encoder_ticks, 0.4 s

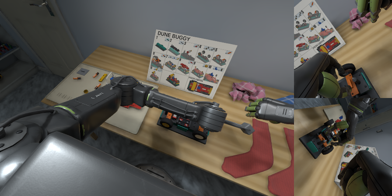R joints 40 68 -45 99 114 -55 -90, 475 -270 159, 43 17 -89, -7 99 16, 0, tips 21 44 80, 17 48 124, 6 43 75, -10 40 66, -22 39 60. L joints 61 2 -87 100 24 -93 92, 413 -121 102, -1 -10 -100, -100 4 0, 18, tips 15 -24 124, 15 -70 125, 6 -43 73, -10 -41 66, -21 -40 59. Torso joints 447. Base. Head 22 55. Camera 90 24 626, 53 22 -82, 38 -93 0
2498,2818,1538,3179,3344,1426,1024,0,21,44,80,17,48,124,6,43,75,-10,40,66,-22,39,60,2738,2073,1063,3188,2323,991,3093,18,15,-24,124,15,-70,125,6,-43,73,-10,-41,66,-21,-40,59,447,0,0,2048,2301,2670

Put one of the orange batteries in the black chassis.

2498,2819,1537,3179,3343,1426,1024,0,21,45,80,17,47,125,6,44,75,-10,40,66,-22,39,60,2743,2084,1071,3204,2330,984,3088,20,15,-18,124,15,-75,125,6,-44,74,-10,-41,66,-21,-39,60,447,0,0,2048,2301,2670
